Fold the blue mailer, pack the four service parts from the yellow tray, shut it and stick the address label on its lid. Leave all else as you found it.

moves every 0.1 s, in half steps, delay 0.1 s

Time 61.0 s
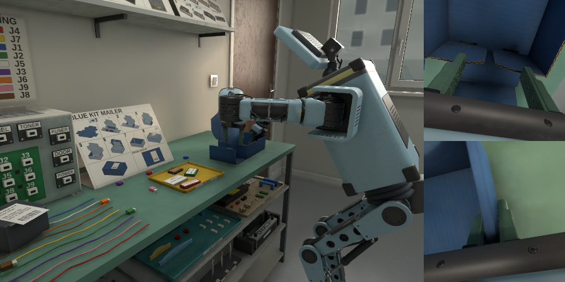C514 R553600642461589525555501584013e635550676 L525586590501600499582498442075e517532515

R499520506500500500497
hold
hold
R500518507503500500497
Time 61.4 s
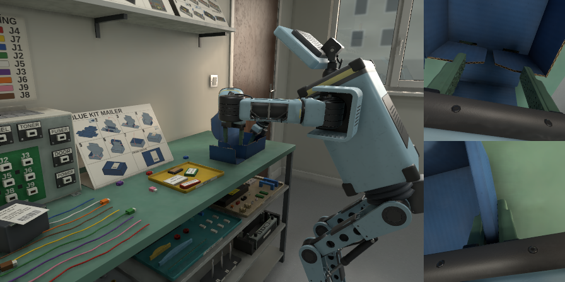C514 R553600642462589524555501584011e635550676 L525586590501600499582498442075e517532515

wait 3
R499520506
hold
R499522506
R499526506501502502504 L502508499
R499530506 L503490498
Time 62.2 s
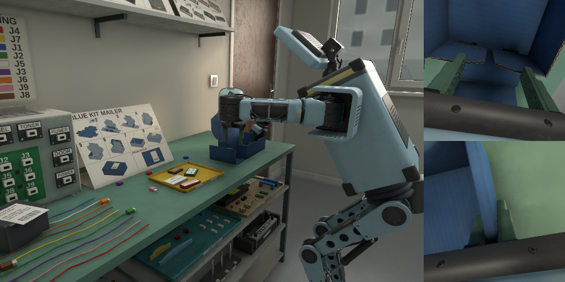C514 R553600642462589524554500584009e635550676 L525586590501600499582498442075e517532515

R499530506 L503480493499486498504e499482496
R499532508 L496482488499460498500
R499530508503500500500 L490490485500442497508
R499526508503500500497 L487492485500436497500
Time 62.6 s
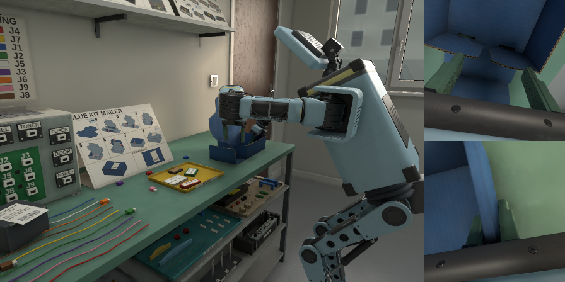C514 R553601642463590523555501584013e635551676 L525583588502600498589497455079e516529513

R499520508 L486494483500436497505
R499512508 L484496484500436497500e498492472
R499508508504502502497 L482498485499436498506
L482498485499438498500
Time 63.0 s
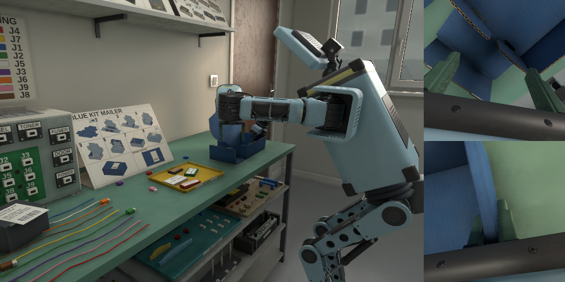C514 R553601642463590523555501584010e635551676 L522581584504600501600496503091e516529507

L481500484500436497505
R496510505504500502504 L481500487500436497500
L479504488500436497505e499498481
L479506488500436497500e499494478
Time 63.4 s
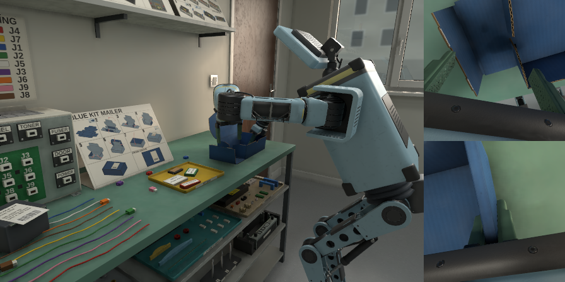C514 R553601642464590524555500583010e635550676 L519580580504600503587495549102e515529503

R499512506501500502497 L482504488500444497503
L485504493499458498500
L490504497500474500500
L496502501500488500500
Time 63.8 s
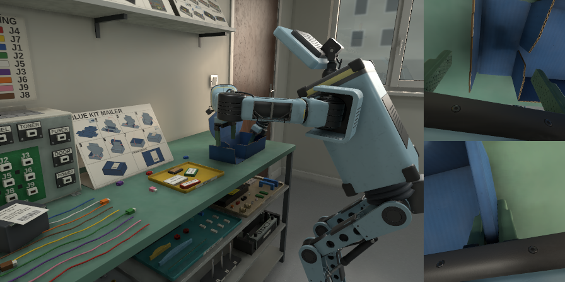C514 R553601642463590524555501584010e635551676 L515581578504600505559494580110e515528499

L498502501
hold
hold
hold
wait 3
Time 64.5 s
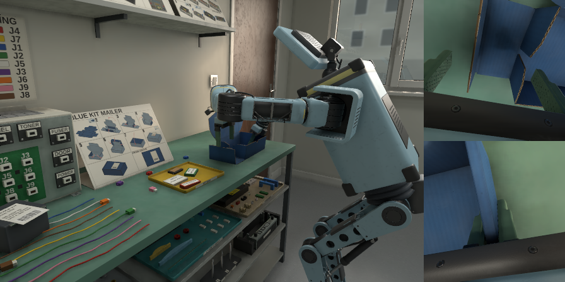C514 R553601642463590524555501584010e635551676 L515582578504600505555493583110e515528499

L500502503
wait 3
R498514501501500502503
R497518500
R499518498503500500495
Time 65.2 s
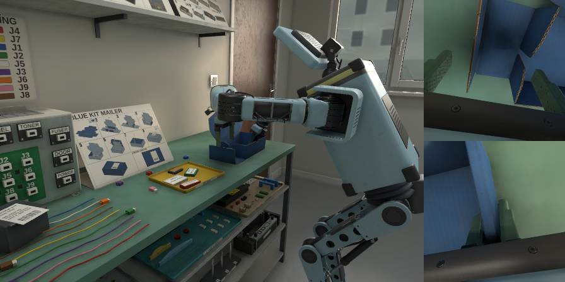C514 R553601642462589524555501584014e635551676 L515582578504600505555494583110e515528499

R499520498
hold
R500524500
R500526500
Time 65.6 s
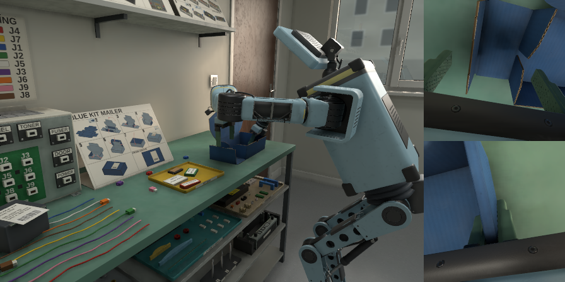C514 R553601642462589524555500584009e634551676 L515582578504600505555494583110e515528499

R499530498
R499532498
R499534498501500502503 L497502502
R499530498
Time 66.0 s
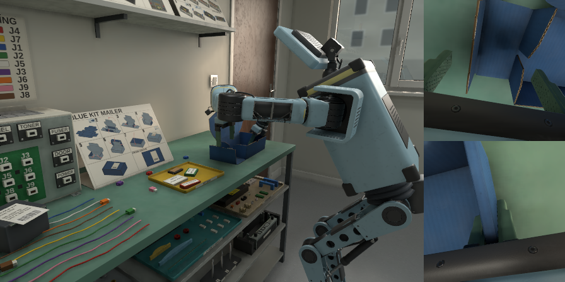C514 R553601642462589524555500584010e634551676 L515582578504600505555494583110e515528499

R498524501
R498516501
R498508501
R498508501
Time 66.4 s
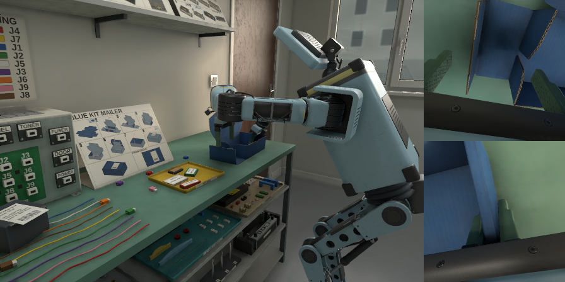C514 R553601642463590523554501584013e635551676 L515582578504600505555494583110e515529499

R498510501504502502503
hold
R498510501503500500495
hold
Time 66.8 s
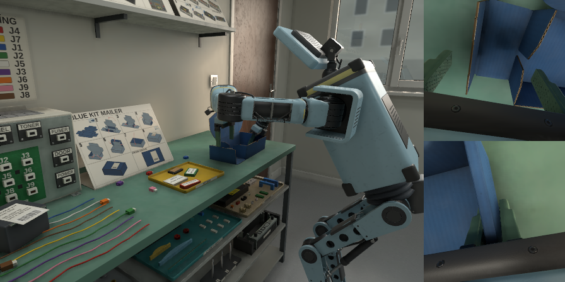C514 R553601642462590524555501584013e635551676 L515582578504600505555494583110e515528499

hold
L487500509505500511500
L475500517511500522500
L467500523513498530500
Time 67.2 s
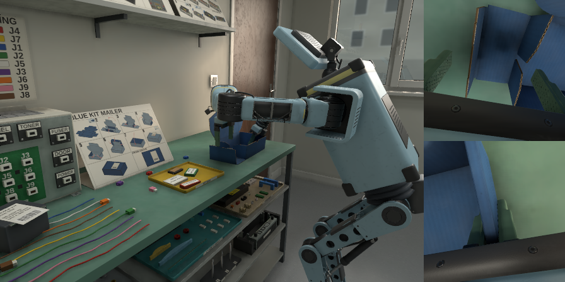C514 R553601642463590524554500584011e634551676 L513582579498600508555494583110e515528499

L461500525515496536500
L463500524514498534500
L468500520512498528500
L481510511508498519500e500498497
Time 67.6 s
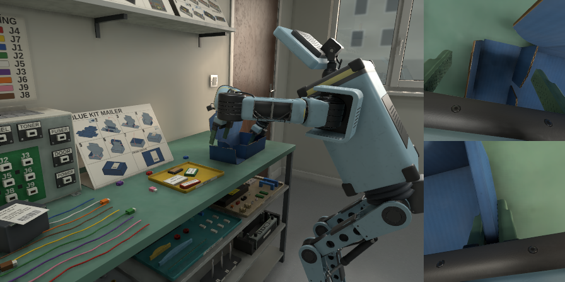C514 R553601642463590524554500584011e634551676 L505581584474595518555500584110e515528498

L495520503
R497508500 L498522501
R499506498 L500522500
L502514499
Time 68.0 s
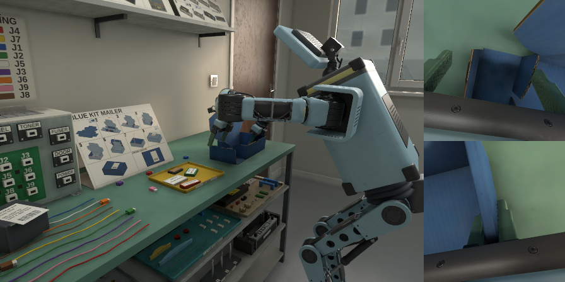C514 R553601642463590524554500584011e634551676 L503585585468593520554500584110e515529498

L504516495
L505516494
R499508498501502502503 L504516495
R499512498
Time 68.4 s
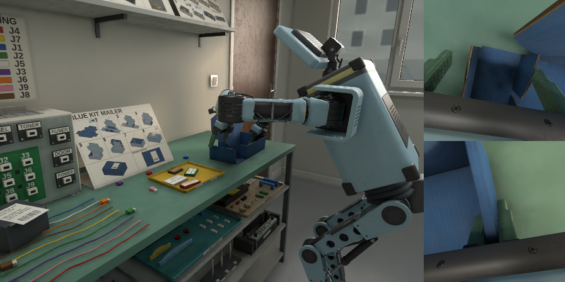C514 R553600642462589524555500584012e634551676 L505586585469592521554499584110e515530497

R499518498500500500495
R499522498
R498524497 L498512497
R499528498500500500497
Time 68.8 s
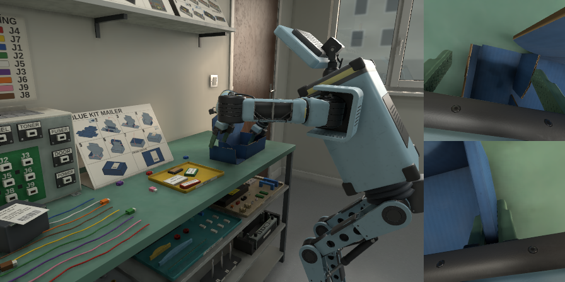C514 R553601642462589524555500583010e634551676 L505586585469592522554499584110e515530497

R499532498
R498534497 L497512500496500501500
R498536497501500502504
R498534497 L496510501
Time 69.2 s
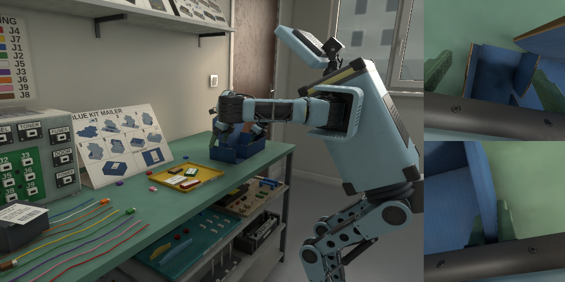C514 R553601642462589525555500583009e634551676 L505586584469592521554499584110e515530497

R499528498 L494510499
R497522500503500500497
R497518500
R497514500
